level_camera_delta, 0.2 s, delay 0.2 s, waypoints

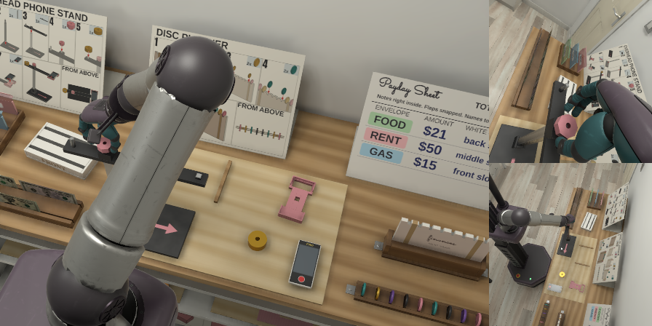R -275 1026 786, 0 100 -1, -85 0 53, 39, tips 15 20 124, 23 74 125, 6 74 125, -10 41 64, -22 40 58. Base. Camera 1359, 2 81 58, 100 -3 0

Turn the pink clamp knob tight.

R504500499500378501499t500499500i500500500m500499500r500499502l500500501 B500500500
